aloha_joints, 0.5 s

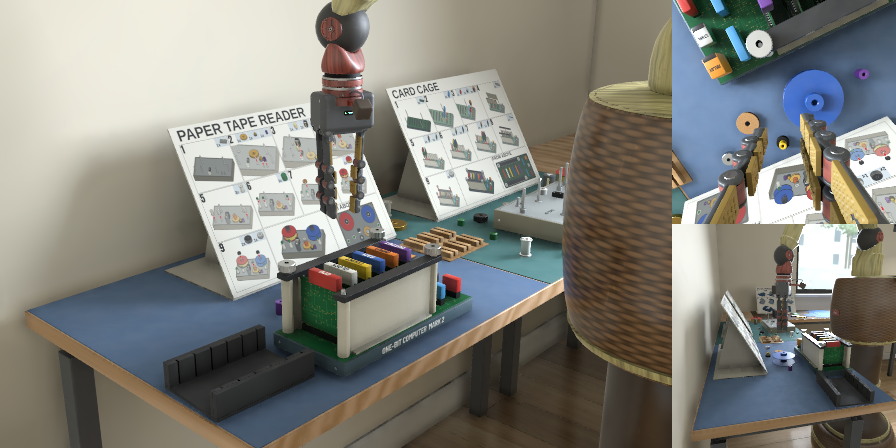R joints -13 27 41 89 1 23 40, 546 125 155, 0 1 -100, 46 89 1, 34. Torso joints 362. Base. Camera -224 1118 538, 59 -74 -32, -79 -62 -1
[-0.231, 0.464, 0.716, 1.556, 0.023, 0.396, 0.691, 0.25, 0.362, 0.000, 0.000, 0.000]

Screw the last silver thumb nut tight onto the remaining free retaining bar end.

[-0.048, 0.511, 0.713, 1.510, 0.009, 0.398, -0.271, 0.25, 0.363, 0.000, 0.000, 0.000]
